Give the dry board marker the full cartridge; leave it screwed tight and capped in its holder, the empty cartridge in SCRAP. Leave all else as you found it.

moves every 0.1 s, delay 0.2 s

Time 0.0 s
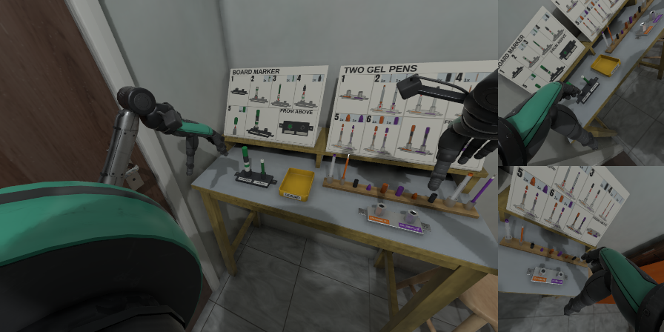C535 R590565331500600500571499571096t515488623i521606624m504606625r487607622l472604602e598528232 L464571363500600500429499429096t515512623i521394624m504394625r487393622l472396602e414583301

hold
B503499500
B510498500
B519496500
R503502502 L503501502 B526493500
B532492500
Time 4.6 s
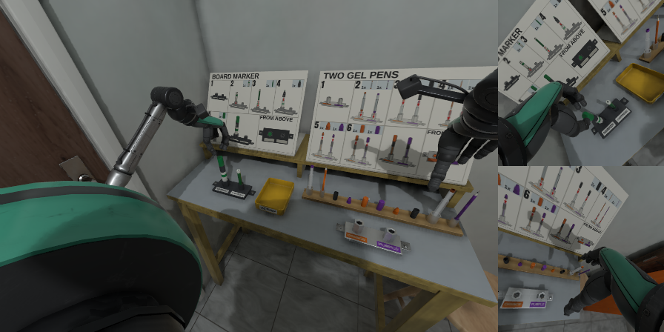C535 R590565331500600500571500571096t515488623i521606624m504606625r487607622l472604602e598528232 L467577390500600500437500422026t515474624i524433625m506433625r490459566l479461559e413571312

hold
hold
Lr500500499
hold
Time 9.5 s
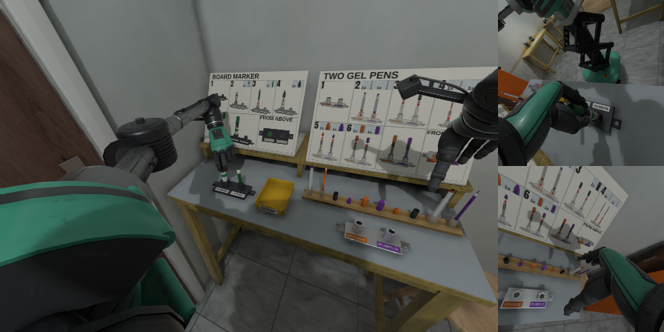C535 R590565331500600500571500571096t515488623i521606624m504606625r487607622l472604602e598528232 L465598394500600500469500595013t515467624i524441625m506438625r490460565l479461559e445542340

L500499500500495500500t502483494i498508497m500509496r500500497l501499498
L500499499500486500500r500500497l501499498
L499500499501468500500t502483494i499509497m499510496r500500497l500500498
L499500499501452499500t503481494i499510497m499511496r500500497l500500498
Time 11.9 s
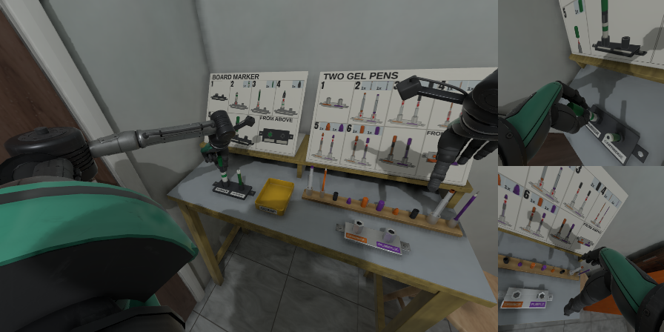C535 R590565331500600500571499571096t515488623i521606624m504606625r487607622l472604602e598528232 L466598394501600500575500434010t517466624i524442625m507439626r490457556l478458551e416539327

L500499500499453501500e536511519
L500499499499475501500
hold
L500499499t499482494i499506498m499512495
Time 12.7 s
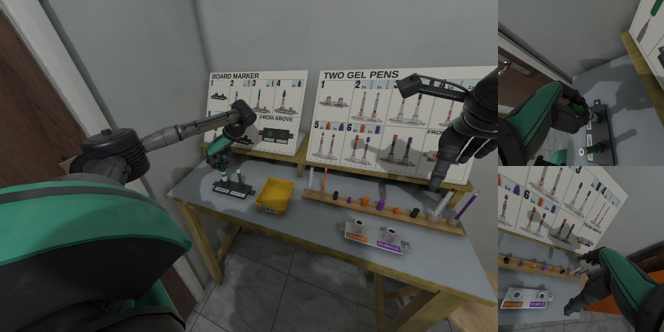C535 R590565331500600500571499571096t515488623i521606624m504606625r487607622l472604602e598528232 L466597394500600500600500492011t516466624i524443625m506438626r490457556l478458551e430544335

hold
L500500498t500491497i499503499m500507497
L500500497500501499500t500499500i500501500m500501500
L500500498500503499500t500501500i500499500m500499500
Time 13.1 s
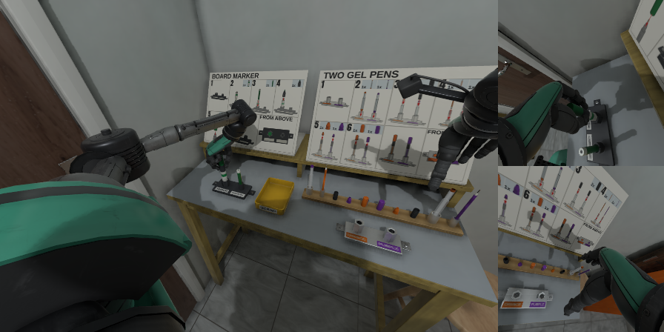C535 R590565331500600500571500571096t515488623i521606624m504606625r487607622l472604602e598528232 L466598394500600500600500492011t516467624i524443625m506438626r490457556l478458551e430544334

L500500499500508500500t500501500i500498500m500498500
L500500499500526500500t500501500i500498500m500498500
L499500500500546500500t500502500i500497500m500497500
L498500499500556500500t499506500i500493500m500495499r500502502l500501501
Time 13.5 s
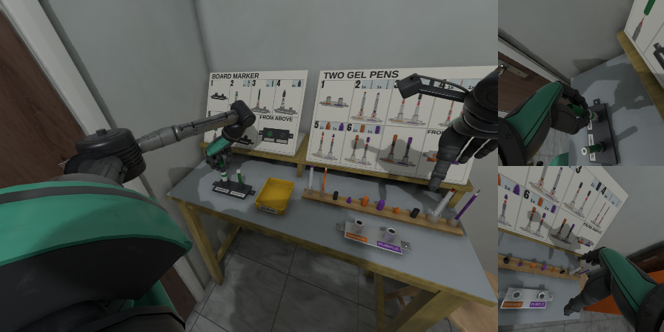C535 R590565331500600500571500571096t515488623i521606624m504606625r487607622l472604602e598528231 L466598394500600500597500475016t516469624i524440625m506436626r490457556l478458551e425543332

L499499498500558500500m500497499r500503504l500502505
L500499498500559500500t499503500r500502506l500501504
L500499499500559500500l500501503
L499499499501557499500i499499500r500500503l501502503
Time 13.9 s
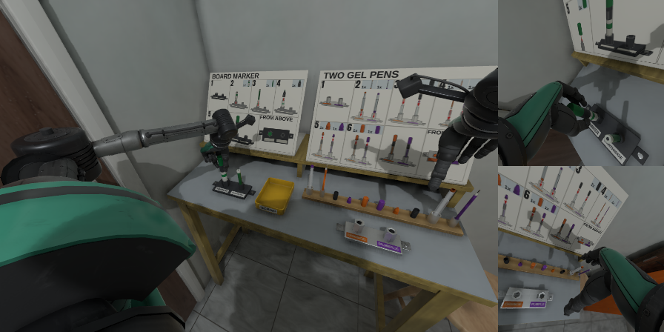C535 R590565331500600500571500571096t515488623i521606624m504606625r487607622l472604602e598528232 L466598393499600499536499407026t515474624i524434625m506432625r490460561l478460555e409535321

L498500499501555499500r500500502l501502503
L498499500500548499500r500500502
L498498501500541499500r500500502
L499498502501537498500r500500502l500499501
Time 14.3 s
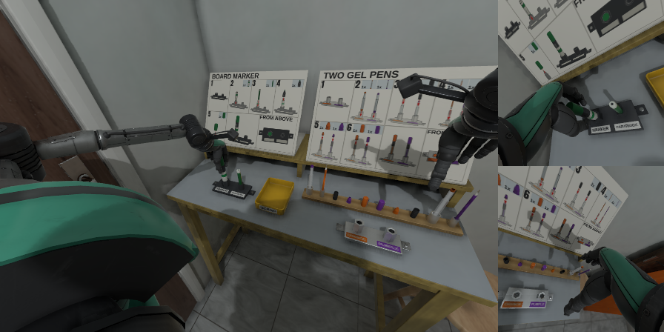C535 R590565331500600500571500571096t515488623i521606624m504606625r487607622l472604602e598528232 L466598393498600499469498405026t515474624i523433625m506432625r490460563l479462558e401527311

L499499502501536499500r500500502
L499500501500537499500l500499501
L500500501500538499500
L500499501500542499500
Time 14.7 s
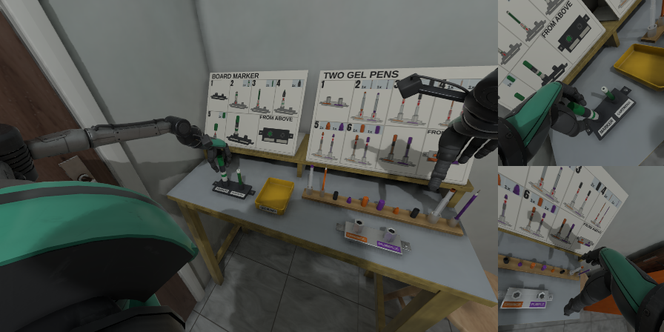C535 R590565331500600500571500571096t515488623i521606624m504606625r487607622l472604602e598528232 L465598393499600499424499435026t515474624i523433625m506432625r490460566l479461559e401529311

L500499501500549500500
L501500501500555500500
L501500501500557500500
L501500501500558501500
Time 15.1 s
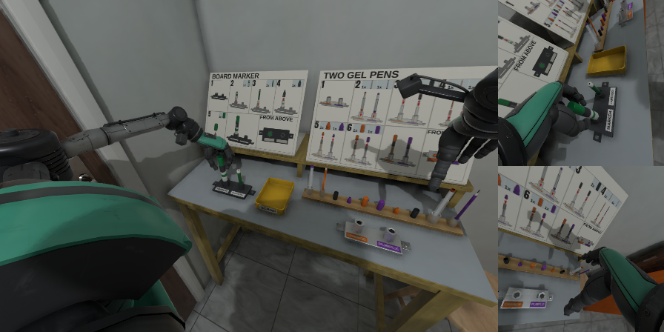C535 R590565331500600500571499571096t515488623i521606624m504606625r487607622l472604602e598528232 L466597394500600500400500499026t515474624i523433625m506432625r490460566l479461559e410536321

L500500500500559501500e557513534
L500500499500559501500
L501499500500558502500
L501500499500545503500
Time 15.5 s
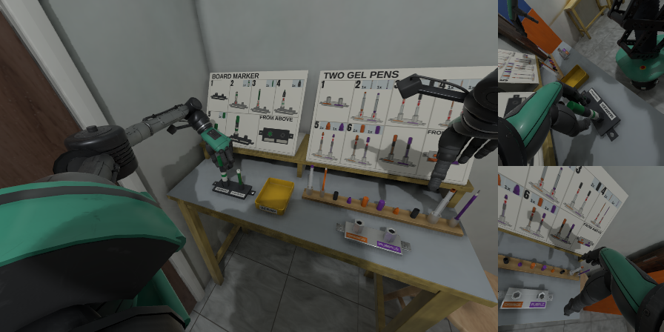C535 R590565331500600500571499571096t515488623i521606624m504606625r487607622l472604602e598528231 L466598394502600501434501575026t515474624i523433625m506432625r490460566l479461559e432542335

L500498500500523502500
L498499500
hold
hold
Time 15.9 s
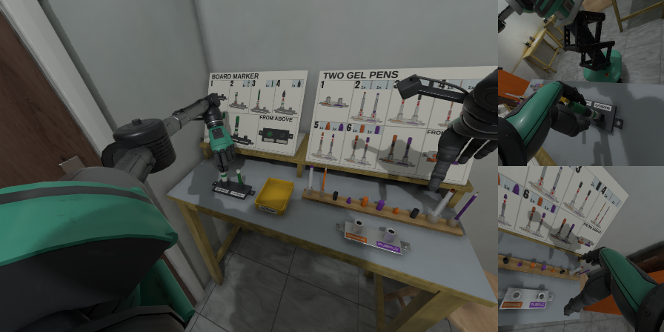C535 R590565331500600500571500571096t515488623i521606624m504606625r487607622l472604602e598528232 L466597394501600500470500595026t515474624i523433625m506432625r490460566l479461559e444543339

hold
Lt500497500i500502500m500503500
Lt500495500i500505500m500505500
L500500499t500495500
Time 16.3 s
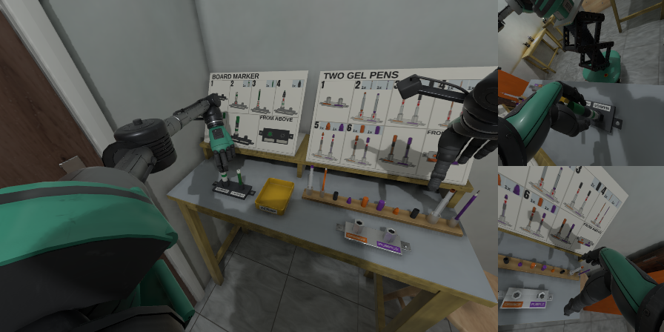C535 R590565331500600500571500571096t515488623i521606624m504606625r487607622l472604602e598528232 L466598394500600500469500595025t515473624i523433625m506433625r490460566l479461559e444543339

L500500499500499500500t500495500i500505500m500505500
L500500500500497500500t500496500i500505500m500505500
L500500500500492500500t500501500i501500500m500505500
L499500500500474500500t501496499i500502499m500502499e476497494
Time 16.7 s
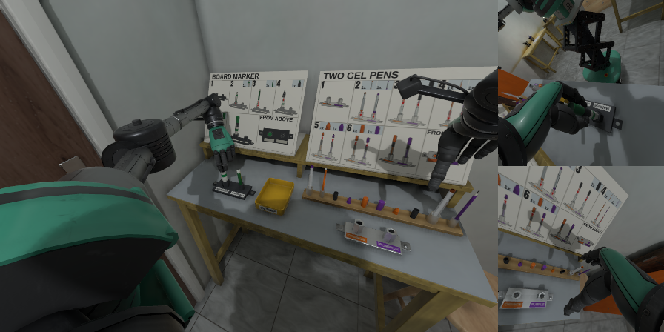C535 R590565331500600500571500571096t515488623i521606624m504606625r487607622l472604602e598528232 L466598394500600500468500595016t515469625i524438626m506438626r490460566l479461559e443543339

L499500500500454500500t501487496i499506498m500504498r500500498l500500499
L498500500500444499500t502479493i498510497m500506496r500500497l501500497
L498499499500441499500t503478492i498511496m500508496
L499499499500441499500t504480493i498512496r500500497
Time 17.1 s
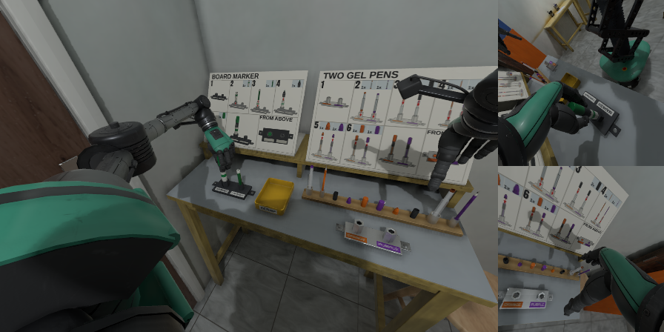C535 R590565331500600500571500571096t515488623i521606624m504606625r487607622l472604602e598528232 L466598394499600500422499563013t514467624i524438626m506440625r490460564l479461558e427541334

L500499498500442498500t504481493r500500497l501500498
L500499498500443498500l500500498e459483463
L500499499501446499500r500500497l500500498
L500499499501452499500t505481493l500500498
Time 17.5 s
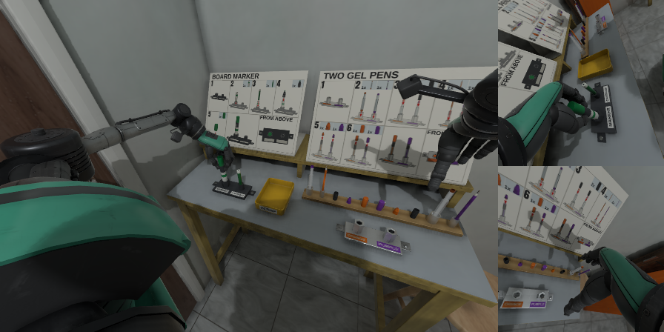C535 R590565331500600500571500571096t515488623i521606624m504606625r487607622l472604602e598528232 L466598394499600499402498483012t514466624i524438625m506440625r490460561l479461555e407535319

L501499499501458498500r500499497l500499498
L501499499501461499500e491489486
L501499499500463500500
L502499499500464500500r500499498l500499498
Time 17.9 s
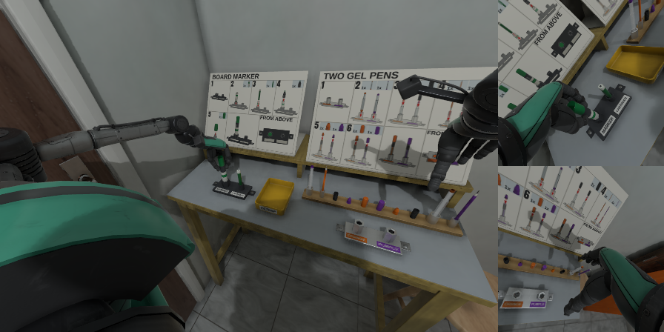C535 R590565331500600500571500571096t515488623i521606624m504606625r487607622l472604602e598528232 L466598393500600499432499427011t514466624i524438625m506440625r490459558l479460553e401529310

L502499499500464500500
L502499500501460500500
L502499500500453500500t505481493i497513495r499498499l500499500
L502499501500448500500
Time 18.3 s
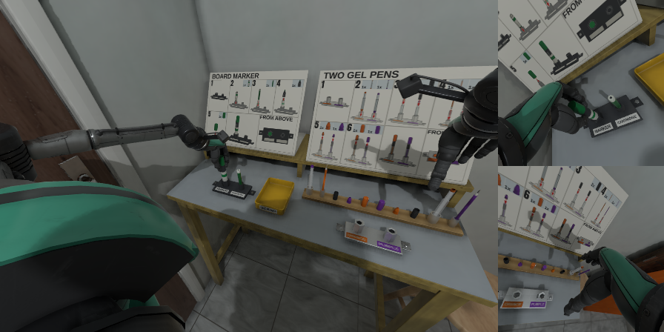C535 R590565331500600500571499571096t515488623i521606624m504606625r487607622l472604602e598528232 L466598393500600499481499402012t514466624i524438626m506440625r490459556l478459551e402528311

L501499501500444501500
L501499501500442501500
L502499501500442501500
L502499501500442501500
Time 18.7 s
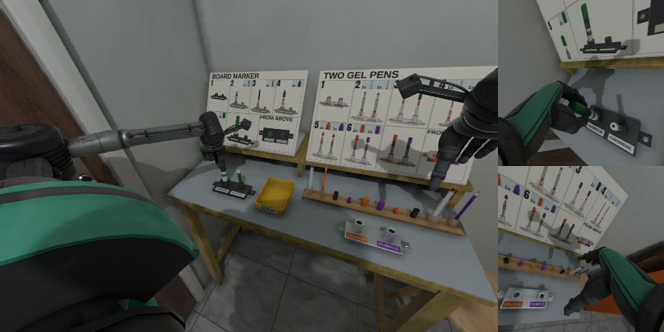C535 R590565331500600500571499571096t515488623i521606624m504606625r487607622l472604602e598528232 L466598393502600500557499418012t515466624i524438625m506441624r490457556l478458551e411535322

L501499501500444501500e543520527
L501499501499451501500
L501498501499471501500
L500499500500489501500e510500505
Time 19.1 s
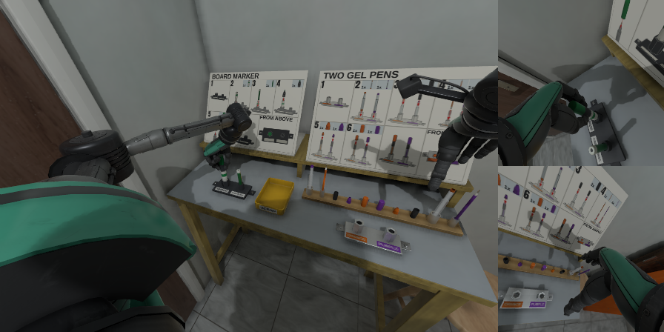C535 R590565331500600500571499571096t515488623i521606624m504606625r487607622l472604602e598528232 L466598393501600500599499489012t515466624i524438625m506441624r490457556l478458551e427544333

hold
hold
hold
Lt503486495i499509497m500505498
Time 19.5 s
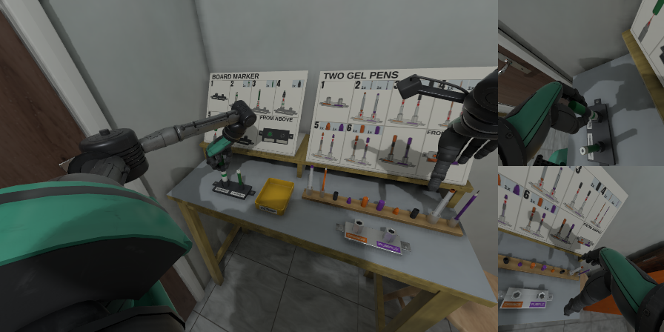C535 R590565331500600500571500571096t515488623i521606624m504606625r487607622l472604602e598528232 L466598394500600500600500493012t515466624i524438625m506441624r490457556l478458551e429544334

L500499499500501500500t501496499i500503499m500501499
L499499499500503500500t500501500i500499500m500499500
L499499500500508500500t500501500i499499500m500498500
L499500500500527500500t500502500i499498500m500498500
L500500499500546500500t500502500i500498500m500497500
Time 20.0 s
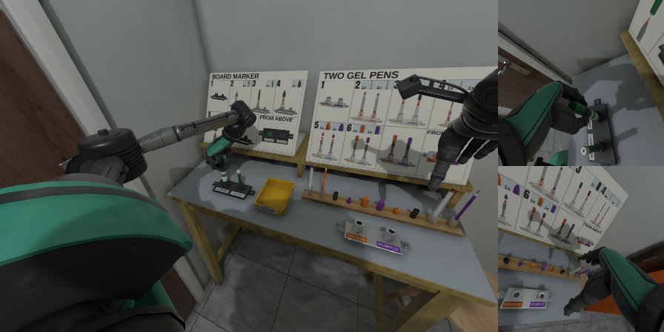C535 R590565331500600500571500571096t515488623i521606624m504606625r487607622l472604602e598528232 L466598393500600500598500482016t515468624i524436626m506439625r490457556l478458551e428544334

L499500498500556500500t500505500i500496500m500495500r500501502l500501501
L499499499500558500500i500497500m500495500r500502504l501502503
L499499499500558500500r500501503l501502506
L500500499500558499500m500498501r500501506l500501504
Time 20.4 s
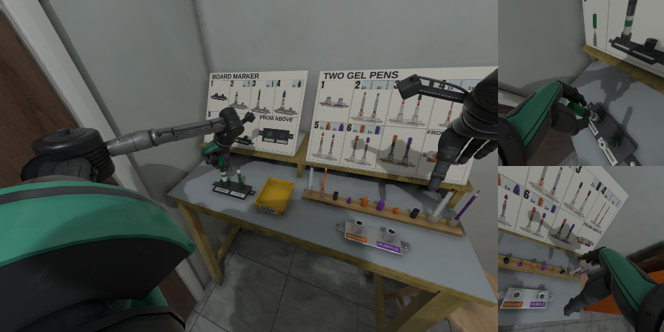C535 R590565331500600500571500571096t515488623i521606624m504606625r487607622l472604602e598528232 L466598393500600500564500423024t515472624i524433626m506435625r490458558l478459552e413537324

L500500499500557499500e473482468
L499499499500555499500r500501505l500500502
L498499500500548499500
L498498501501541499500r500500502
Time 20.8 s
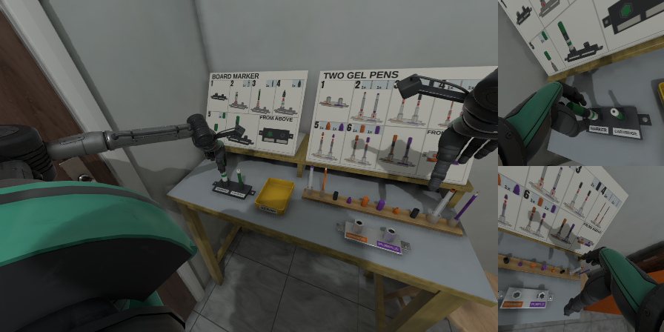C535 R590565331500600500571500571096t515488623i521606624m504606625r487607622l472604602e598528232 L466598393499600499485499401026t515473624i524433625m506432626r490459564l478460557e402529312

L499499501501537498500l501500501
L499499501500536499500r500500501l501500501
L499499502500536499500
L500500501500537499500l500501501
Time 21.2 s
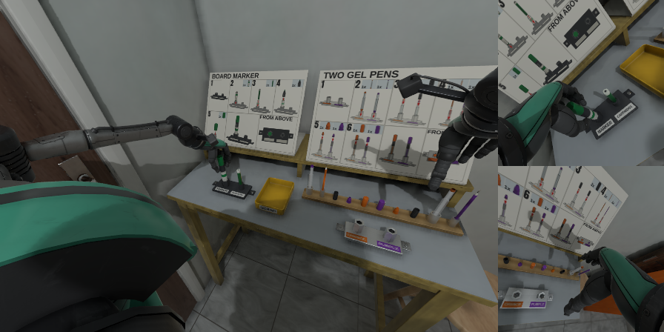C535 R590565331500600500571500571096t515488623i521606624m504606625r487607622l472604602e598528232 L465597393499600500433499425026t515474624i524433625m506432626r490460566l479460558e400528310

L500500501500542500500
L500500501500550500500
L501500501500555500500
L501500501500557500500
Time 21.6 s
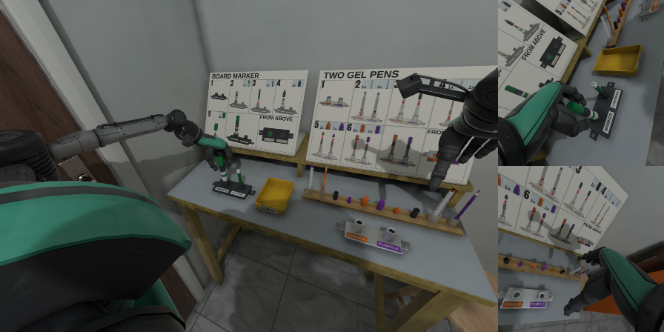C535 R590565331500600500571499571096t515488623i521606624m504606625r487607622l472604602e598528232 L465597393499600500402499479026t515474624i524433625m506432626r490460566l478461559e406534317

L501500501500558501500
L501500500500559501500
L500500499500559502500e561507532
L500500499500558502500
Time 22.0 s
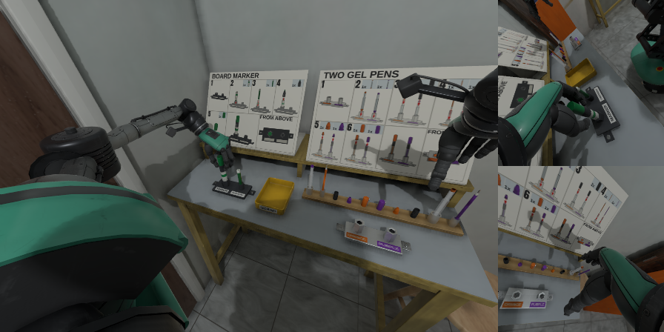C535 R590565331500600500571499571096t515488623i521606624m504606625r487607622l472604602e598528231 L466598394501600501426500567026t515474624i524433625m506432626r490460566l478461559e425541332

L501497500500545502500
L500499499499523502500
hold
hold
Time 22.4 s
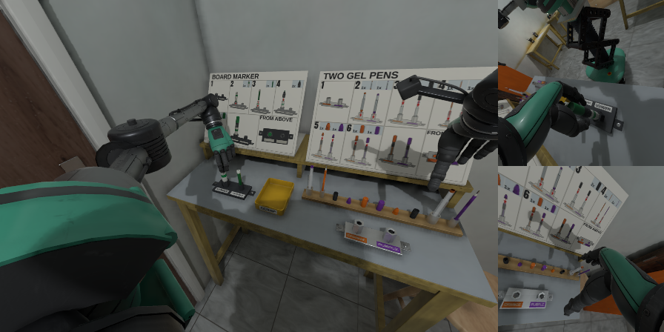C535 R590565331500600500571500571096t515488623i521606624m504606625r487607622l472604602e598528232 L466597394501600500469500595026t515474624i524433625m506432626r490460566l478461559e443542339

hold
L500500500t500496500i500505500m500506500
L500500500500500501500
Lt500496500i500506500m500506500
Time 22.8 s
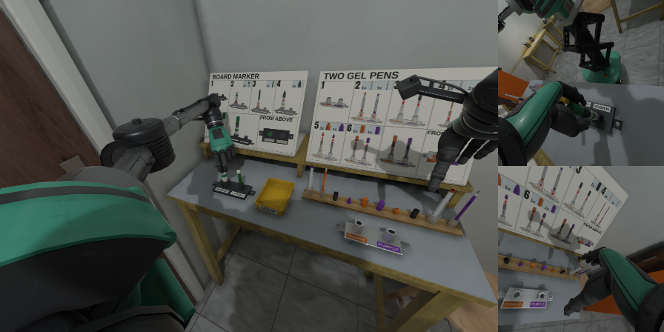C535 R590565331500600500571500571096t515488623i521606624m504606625r487607622l472604602e598528232 L466598394500600500469500595022t515472624i524435626m506435626r490460566l478461559e443542339

L500500500500499500500t500496501i500506500m500506500
L500500500500497500500t500497500i500506500m500506500
L499500500500492500500t500501500i500504500m500501500
L499500500500474500500t501491497i499503498m500504497r500500499
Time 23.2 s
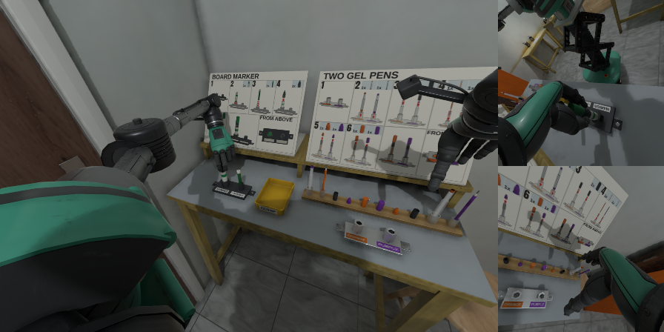C535 R590565331500600500571500571096t515488623i521606624m504606625r487607622l472604602e598528232 L466598394500600500468500595015t515470625i524440626m506440626r490460566l478461559e443542339

L499501500500454500500t502483494i499506497m499507495r500500497l501499498
L498500500500443500500t503476492i498509496m499510495
L498499499500441499500t503479493r500500497l501499497
L499499499500441498500i498510497r500500497
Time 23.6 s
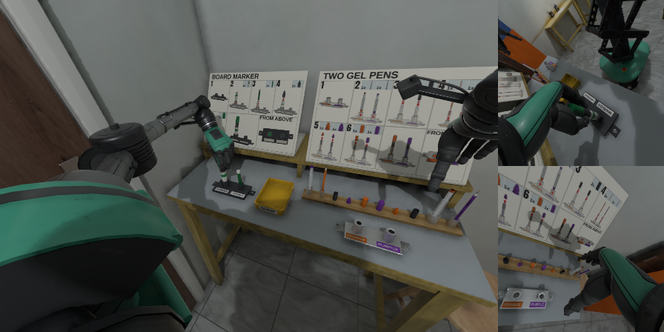C535 R590565331500600500571500571096t515488623i521606624m504606625r487607622l472604602e598528232 L466598394498600500422499562013t514468624i524440625m506440625r490460564l479460558e427542333

L499499499500442499500m500511495l501500498e450482462
L499499499500443499500r500500497l500500498
L500500499501446499500e468486466
L500499499501452499500i498510496r500499497l500500498
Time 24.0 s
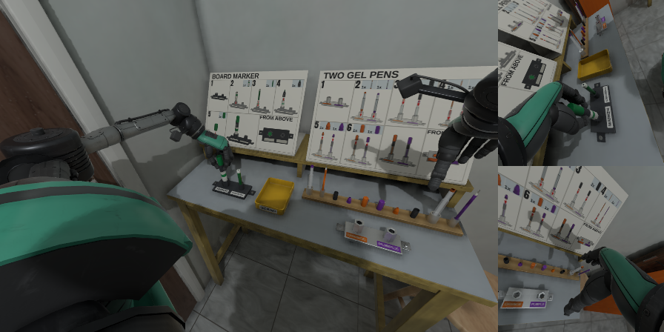C535 R590565331500600500571500571096t515488623i521606624m504606625r487607622l472604602e598528232 L465597393499600498404498473012t514467624i524440625m506440625r490460561l479460555e407534319

L500499499501459498500
L500500499501463499500r500499497l500499498
L501500499500464500500
L501500499500464500500
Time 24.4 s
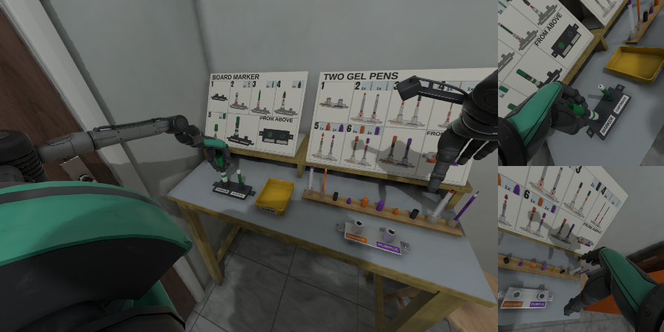C535 R591565331500600500571500571096t515488623i521606624m504606625r487607622l472604602e598528232 L466598393500600499436499423012t514468624i524441625m506440625r490459558l478460553e401530310

L501500499500463500500r500499499l500499499
L501499499500461500500
L501499500500455500500
L501500501500450500500m500510496r499499499
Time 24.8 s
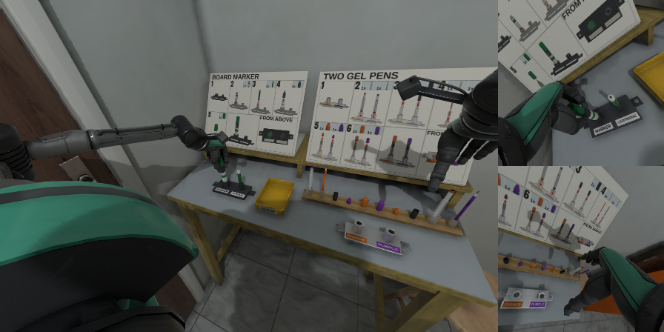C535 R590565331500600500571500571096t515488623i521606624m504606625r487607622l472604602e598528232 L466598393500600499479499402012t514468624i524441625m506440625r490458557l478458552e401527311

L501500501500446500500
L501500500500443500500
L501500500499441501500
L501499500499444501500
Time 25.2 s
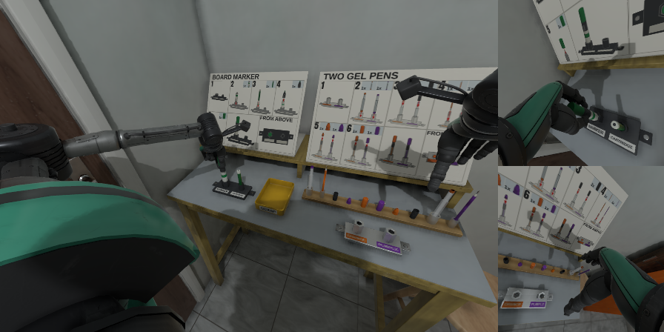C535 R590565331500600500571499571096t515488623i521606624m504606625r487607622l472604602e598528232 L466598393502600501553500415012t514468624i524441625m506440625r489457556l478458551e410535321

L501499500499454501500
L501500499499463501500
L501500499499468500500
L500500499499474500500e519501510
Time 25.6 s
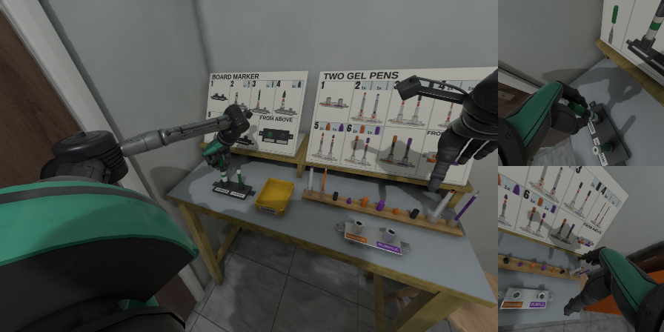C535 R590565331500600500571499571096t515488623i521606624m504606625r487607622l472604602e598528232 L466598394500600501595500469012t514468624i524441625m506440625r489457556l478458551e424544331

L500499500499486500500
L500499500t504482494l500500499
Lt504487496i498507498m500508497
hold
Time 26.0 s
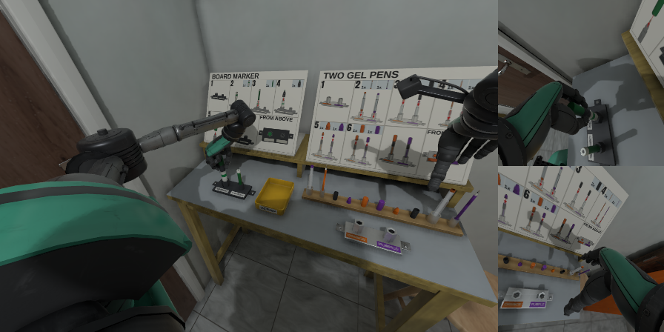C535 R590565331500600500571500571096t515488623i521606624m504606625r487607622l472604602e598528231 L466597393500600501600500492012t514468624i524441625m506440625r489457556l478458551e429544334

hold
Lt502488496m499506497
Lt500495499i499503499m500503499
L500499500500502500500t499500500i500500499m500499500
